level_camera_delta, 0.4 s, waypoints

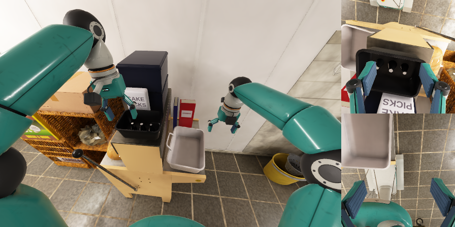R 241 425 357, 0 100 0, 100 0 -10, 96. L -163 260 286, 8 100 -5, -100 7 -4, 68. Camera 759, 0 66 75, 100 0 0

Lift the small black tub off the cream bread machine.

R500500500 L495519500482460479476
